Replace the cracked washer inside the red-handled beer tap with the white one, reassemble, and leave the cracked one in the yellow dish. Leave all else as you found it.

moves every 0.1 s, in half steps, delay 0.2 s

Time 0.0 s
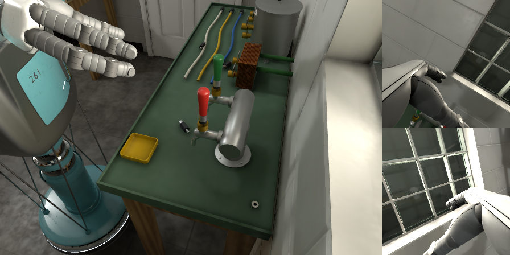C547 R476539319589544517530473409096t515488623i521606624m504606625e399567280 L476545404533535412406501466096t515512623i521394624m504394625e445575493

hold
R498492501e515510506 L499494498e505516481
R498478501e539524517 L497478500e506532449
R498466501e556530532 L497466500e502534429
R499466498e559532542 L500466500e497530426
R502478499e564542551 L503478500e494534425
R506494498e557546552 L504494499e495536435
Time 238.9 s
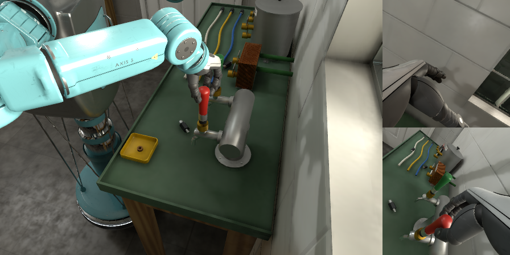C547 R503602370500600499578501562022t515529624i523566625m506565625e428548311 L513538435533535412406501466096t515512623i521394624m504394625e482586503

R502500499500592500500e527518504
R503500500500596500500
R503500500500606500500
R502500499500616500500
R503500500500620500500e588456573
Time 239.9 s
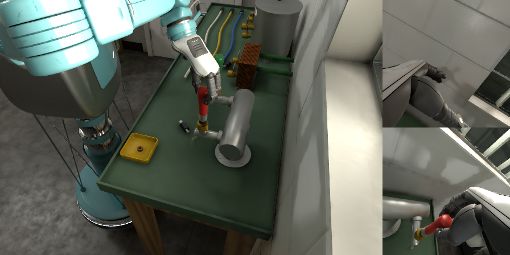C547 R503602371500600500537500407022t515529624i523565625m506565625e458538336 L513538435533535412406501465096t515512623i521394624m504394625e482586503

R500500500500576500500
R500500500500530500500
R499500498
hold
Rt502513496i500495498m500495498
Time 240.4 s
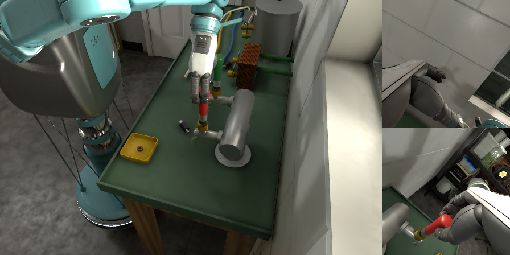C547 R503602370500600500470500405022t515528624i523566625m506565625e463533346 L513538435533535412406501465096t515512623i521394624m504394625e482586503

R499500498500498500500t501505499i500498499m500498499
R499500498500494500500t500499500i500501500m500501500
R502500499500486500500t500499500
R500500500500474500500t500499500i499502500m500502500e489490493
R500500500500440500500t500498500i500503500m500503500
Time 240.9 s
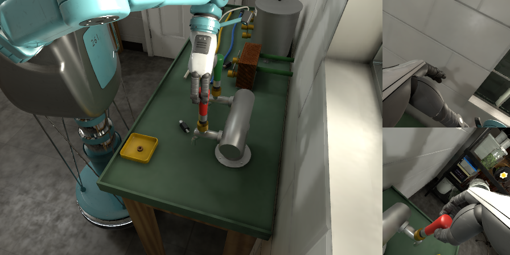C547 R503602370500600500475500403025t515526624i524567625m506566625e462533346 L513538435533535412406501465096t515512623i521394624m504394625e482586503

R500500500500406500500t499497500i500503500m500503500
R499498498502388499500e448496434
R499500498500384500500t500498500
R498502501501384502500i500501500
R501502502501384502500e424558405
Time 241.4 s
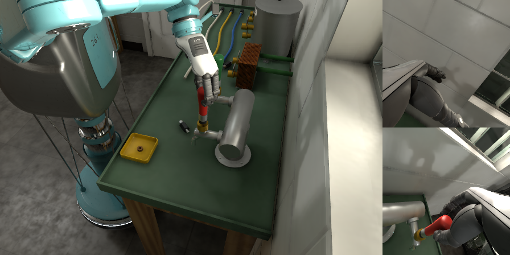C547 R503602370500600500555500416031t514523624i523570625m506570625e451532333 L513538435533535412406501466096t515512623i521394624m504394625e482586503

R502498499500386500500m501501500
R499500498500390500500
R499500498502398499500e433548451
R502500499502406499500
R502500499500410500500
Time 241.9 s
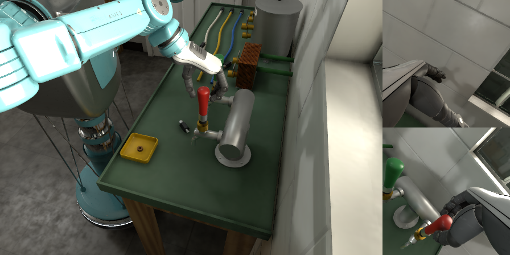C547 R503602370499600500600501505032t515523624i523570625m507571625e432547313 L513538435533535412406501466096t515512623i521394624m504394625e482586503

R502500499500410500500
R502500499500410500500e506532495
R502500499500408500500e527540502
R500502500500402500500e546540510
R500500500500396500500
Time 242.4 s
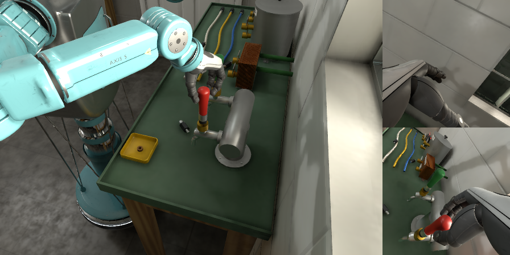C547 R503602370499600500564501577032t515523624i523570625m507571625e431555310 L513538435533535412406501465096t515512623i521394624m504394625e482586503

R500500500500390500500
R501500502500384500500
R500502503500382500500e588494563
R500500503500382500500
R500500500499384498500e577488574
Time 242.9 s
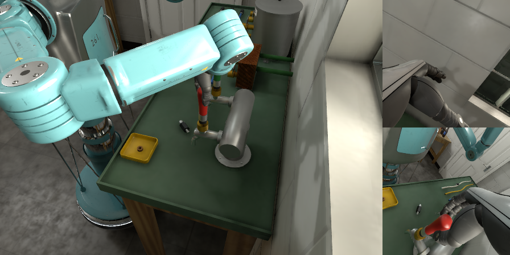C547 R503602370500600500457500590032t515523624i523570625m507571625e451559321 L513538435533535412406501465096t515512623i521394624m504394625e482586503

R500502500497384500500
R500498500496382498500e553466573
R500498500497394500500e534446562
R499496498497426500500e516448546
R500500497497458500500e504466525
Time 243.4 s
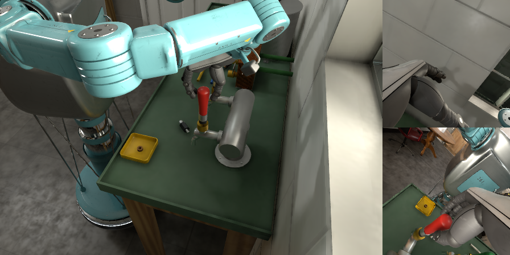C547 R503602371500600501401500511032t515523624i523570625m507571625e466552340 L513538435533535412406501465096t515512623i521394624m504394625e482586503

R500502497499482498500
R502500499
R500500500
hold
Rt500505500i500496500m500496500
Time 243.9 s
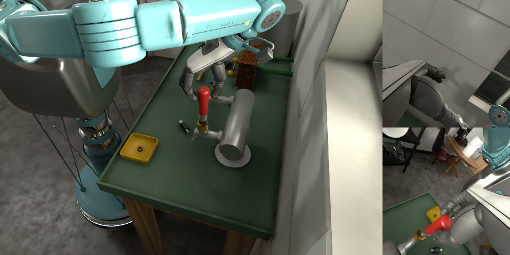C547 R503602370500600500400500499032t515523624i523570625m507571625e467548343 L513538435533535412406501465096t515512623i521394624m504394625e481586503

Ri500490500m500490500
R500500500500502500500t500505500i500495500m500495500
R500500500500504500500t500499500i500495500
R500500500500508500500t501506499i500498499m499498499
R500500500500518500500t501512497i499495498m499495498
R502500499500538500500t502519495i499493498m499492497
